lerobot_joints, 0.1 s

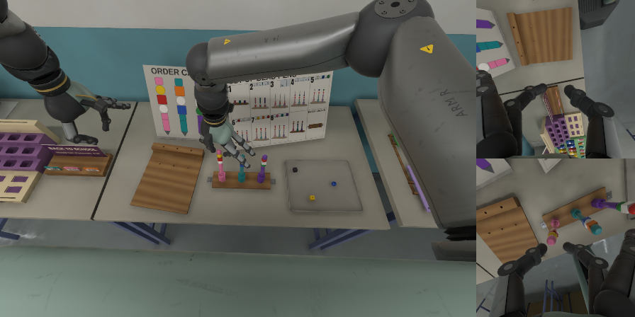R joints 98 -3 -110 84 -71 11 -73, 484 76 206, -2 0 -100, -33 -94 1, 25, tips 0 -23 145, 23 102 129, 0 20 146, -23 102 129. L joints 132 65 -127 117 -84 15 120, 446 377 334, 0 -1 -100, -95 30 0, 27, tips 0 23 144, 23 -100 131, 0 -22 146, -23 -102 129. Torso joints 849. Base. Head 2 59. Camera 123 5 760, 52 2 -86, 4 -100 0
{"right_j1.pos": 98.2, "right_j2.pos": -3.0, "right_j3.pos": -109.5, "right_j4.pos": 84.4, "right_j5.pos": -70.9, "right_j6.pos": 10.9, "right_j7.pos": -72.8, "right_grip.pos": 20, "right_thumb_x.pos": 0.0, "right_thumb_y.pos": -23.0, "right_thumb_z.pos": 144.7, "right_index_x.pos": 23.0, "right_index_y.pos": 102.3, "right_index_z.pos": 129.4, "right_middle_x.pos": 0.0, "right_middle_y.pos": 19.7, "right_middle_z.pos": 146.2, "right_ring_x.pos": -23.0, "right_ring_y.pos": 102.3, "right_ring_z.pos": 129.4, "left_j1.pos": 131.7, "left_j2.pos": 65.4, "left_j3.pos": -126.8, "left_j4.pos": 116.9, "left_j5.pos": -84.0, "left_j6.pos": 15.3, "left_j7.pos": 119.6, "left_grip.pos": 21, "left_thumb_x.pos": 0.0, "left_thumb_y.pos": 23.1, "left_thumb_z.pos": 144.3, "left_index_x.pos": 23.0, "left_index_y.pos": -100.2, "left_index_z.pos": 131.4, "left_middle_x.pos": 0.0, "left_middle_y.pos": -21.7, "left_middle_z.pos": 146.3, "left_ring_x.pos": -23.0, "left_ring_y.pos": -102.4, "left_ring_z.pos": 129.1, "t1.pos": 849.3, "forward.pos": 0.0, "left.pos": 0.0, "turn_left.pos": 0.0, "pan.pos": 2.0, "tilt.pos": 58.6}

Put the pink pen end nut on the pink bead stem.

{"right_j1.pos": 97.8, "right_j2.pos": -3.8, "right_j3.pos": -110.1, "right_j4.pos": 82.1, "right_j5.pos": -70.6, "right_j6.pos": 11.4, "right_j7.pos": -74.1, "right_grip.pos": 22, "right_thumb_x.pos": 0.0, "right_thumb_y.pos": -23.5, "right_thumb_z.pos": 144.7, "right_index_x.pos": 23.0, "right_index_y.pos": 102.6, "right_index_z.pos": 129.6, "right_middle_x.pos": 0.0, "right_middle_y.pos": 21.1, "right_middle_z.pos": 146.4, "right_ring_x.pos": -23.0, "right_ring_y.pos": 102.6, "right_ring_z.pos": 129.6, "left_j1.pos": 131.7, "left_j2.pos": 65.4, "left_j3.pos": -126.8, "left_j4.pos": 116.9, "left_j5.pos": -84.0, "left_j6.pos": 15.3, "left_j7.pos": 119.6, "left_grip.pos": 22, "left_thumb_x.pos": 0.0, "left_thumb_y.pos": 23.2, "left_thumb_z.pos": 144.3, "left_index_x.pos": 23.0, "left_index_y.pos": -102.6, "left_index_z.pos": 129.0, "left_middle_x.pos": 0.0, "left_middle_y.pos": -21.7, "left_middle_z.pos": 146.3, "left_ring_x.pos": -23.0, "left_ring_y.pos": -102.5, "left_ring_z.pos": 129.1, "t1.pos": 849.3, "forward.pos": 0.0, "left.pos": 0.1, "turn_left.pos": 0.0, "pan.pos": 2.0, "tilt.pos": 58.6}
